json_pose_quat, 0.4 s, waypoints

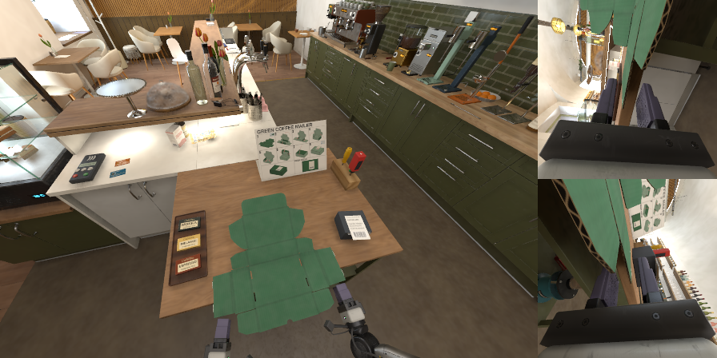R 359 -294 903, 99 16 0, 0 0 100, 30. L 285 149 902, 100 -8 0, 0 0 -100, 30. Base. Head -4 49. Camera 238 -6 1714, 66 -5 -75, -7 -100 0
{"right": {"position": [0.359, -0.294, 0.903], "rotation": [0.459, 0.457, 0.539, 0.538], "gripper": 0.030}, "left": {"position": [0.285, 0.149, 0.902], "rotation": [0.478, -0.480, 0.519, -0.521], "gripper": 0.030}, "base": [0.000, 0.000, 0.000], "head": [-0.074, 0.848]}

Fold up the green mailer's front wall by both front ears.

{"right": {"position": [0.329, -0.250, 0.902], "rotation": [0.459, 0.457, 0.539, 0.539]}, "left": {"position": [0.271, 0.098, 0.902], "rotation": [0.477, -0.481, 0.519, -0.521]}}
